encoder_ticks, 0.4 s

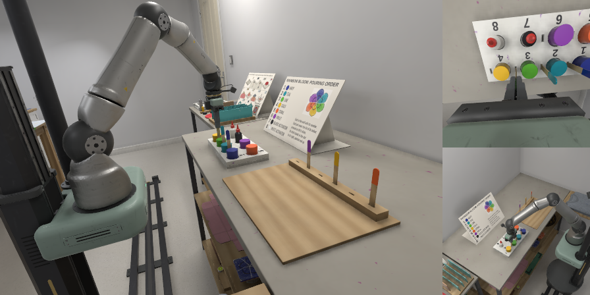R joints -27 36 18 90 -13 56 51, 477 357 113, 0 -1 -100, -3 -100 1, 2. Torso joints 493. Base. Camera 208 -686 383, 24 91 -33, 95 -29 -11
1741,2461,2251,3072,1900,2686,2625,2,493,0,0,2048

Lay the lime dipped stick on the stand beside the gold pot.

1726,2481,2240,3072,1886,2670,2639,0,493,0,0,2048
